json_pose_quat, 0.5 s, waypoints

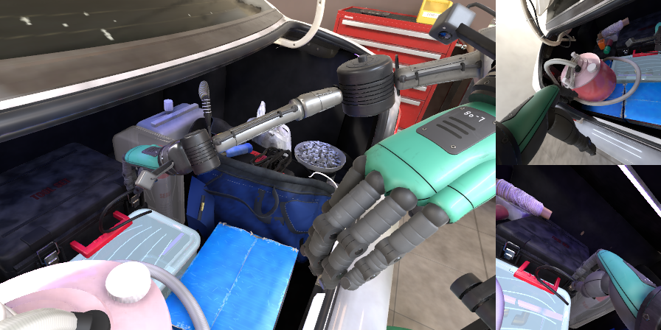R 710 -488 734, 24 -24 -94, 61 -72 33, 0, tips 14 40 125, 20 55 127, 4 51 126, -13 49 122, -27 49 109. L 492 -71 968, 0 0 -100, -100 0 0, 96, tips 15 12 123, 21 -106 124, 4 -106 125, -13 -107 122, -28 -104 102. Camera 677 70 1165, -31 -77 -55, -95 31 10
{"right": {"position": [0.710, -0.488, 0.734], "rotation": [0.154, 0.925, 0.340, 0.071], "gripper": 0.000, "thumb": [0.014, 0.040, 0.125], "index": [0.020, 0.055, 0.127], "middle": [0.004, 0.051, 0.126], "ring": [-0.013, 0.049, 0.122], "little": [-0.027, 0.049, 0.109]}, "left": {"position": [0.492, -0.071, 0.968], "rotation": [0.000, -0.707, 0.707, -0.001], "gripper": 0.096, "thumb": [0.015, 0.012, 0.123], "index": [0.021, -0.106, 0.124], "middle": [0.004, -0.106, 0.125], "ring": [-0.013, -0.107, 0.122], "little": [-0.028, -0.104, 0.102]}}

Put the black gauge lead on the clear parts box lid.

{"right": {"position": [0.660, -0.443, 0.669], "rotation": [0.101, 0.952, 0.288, 0.021], "thumb": [0.017, 0.064, 0.115], "index": [0.019, 0.040, 0.120], "middle": [0.005, 0.044, 0.122], "ring": [-0.013, 0.047, 0.121]}}
